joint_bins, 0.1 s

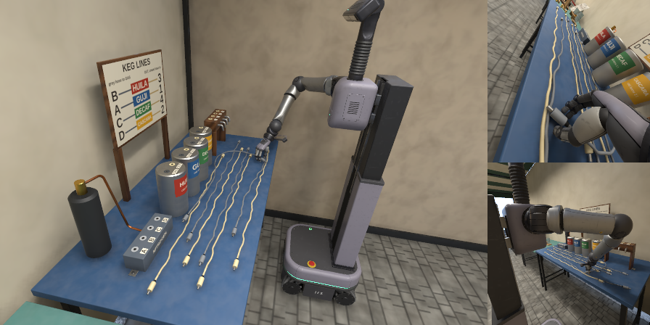R joints 84 47 48 104 23 12 -124, 431 -81 16, 3 2 -100, 58 81 4, 24, tips 13 21 104, 20 57 105, 5 57 105, -8 34 55. Torso joints 807. Base. Camera 310 1262 726, 14 -86 -48, -98 -19 5

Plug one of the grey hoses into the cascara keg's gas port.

134 129 125 132 130 129 128 75 128 128 128 128 128 128 128 128 128 128 128 128 128 128 128 128
